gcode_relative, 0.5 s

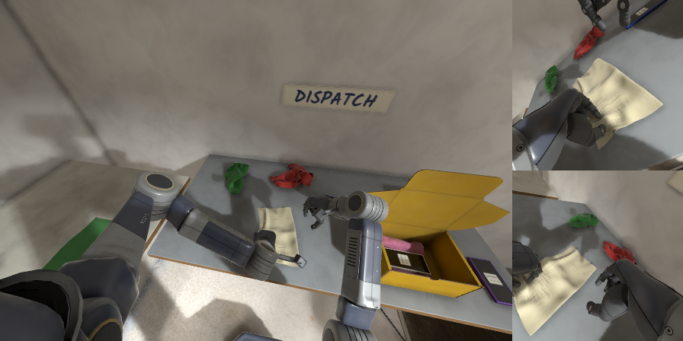R 508 -108 117, -7 12 -99, 88 47 0, 21, tips 15 22 124, 15 72 125, 7 43 74, -10 41 66, -21 39 59. L 416 23 15, 1 0 -100, -100 -2 -1, 4, tips 15 -34 123, 16 -63 125, 7 -44 69, -10 -40 61, -21 -40 55. Base. Head 10 42. Camera 116 15 684, 73 13 -67, 17 -98 0

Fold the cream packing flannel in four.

T1 G91 G1 X0.0 Y0.0 Z0.0 A0.0 B0.0 C0.0 S21.2
T2 G91 G1 X-8.1 Y0.2 Z-0.2 A0.0 B0.0 C0.0 S47.0
T2 M100 (thumb) -0.2 17.3 -1.2
T2 M100 (index) 0.1 -12.7 -0.4
T2 M100 (middle) 0.0 0.7 2.5
T2 M100 (ring) 0.0 0.1 2.4
T2 M100 (little) 0.6 -0.3 1.7
